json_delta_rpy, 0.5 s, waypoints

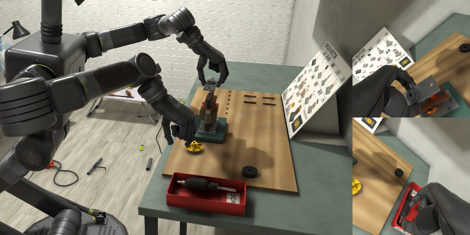R 458 -280 134, 0 -1 -100, 98 -20 0, 17, tips 15 24 125, 15 70 125, 6 43 74, -10 40 66, -21 39 59. L 563 6 199, 4 1 -100, -99 17 -3, 33, tips 14 -22 124, 24 -69 125, 6 -70 126, -10 -43 56, -22 -41 51. Base. Camera 452 -1085 601, 0 90 -44, 100 1 2

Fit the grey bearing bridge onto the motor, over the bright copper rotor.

{"right": {"position": {"x": 0.0, "y": 0.0, "z": 0.1}, "thumb": {"thumb_x": 0.1, "thumb_y": 0.0, "thumb_z": -0.8}, "index": {"index_x": -0.1, "index_y": -0.1, "index_z": 0.0}, "middle": {"middle_x": -0.3, "middle_y": 0.2, "middle_z": -0.5}, "ring": {"ring_x": 0.0, "ring_y": 0.0, "ring_z": 0.1}, "little": {"little_x": 0.4, "little_y": 0.2, "little_z": -0.2}}, "left": {"position": {"x": 0.1, "y": 0.9, "z": -12.8}, "grip": 0.19, "thumb": {"thumb_x": 2.5, "thumb_y": -22.1, "thumb_z": -6.1}, "index": {"index_x": -1.2, "index_y": 11.5, "index_z": -3.0}, "middle": {"middle_x": -0.4, "middle_y": 11.3, "middle_z": -3.6}, "ring": {"ring_x": -0.3, "ring_y": 0.5, "ring_z": -0.6}, "little": {"little_x": 0.7, "little_y": 0.9, "little_z": 0.8}}}
